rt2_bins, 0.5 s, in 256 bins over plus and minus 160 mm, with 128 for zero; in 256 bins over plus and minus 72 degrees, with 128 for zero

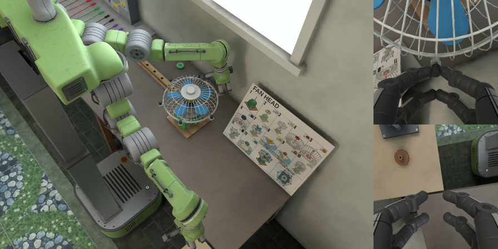R 16 -662 268, 0 0 -100, 13 99 0, 20, tips 19 -18 146, 18 18 147, -18 19 147, -18 -18 147. L 568 -271 198, 18 -10 -98, 50 87 1, 9, tips 19 12 146, 18 -13 146, -18 -5 143, -18 6 143. Base. Camera -165 -854 1350, 35 40 -84, 75 -66 0

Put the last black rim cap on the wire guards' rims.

0 128 128 128 128 128 128 214 128 128 128 128 128 128 128 128 128 128 128 128 128 128 120 128 128 128 255 128 128 128 128 128 128 128 128 128 128 128 128 128 128 128
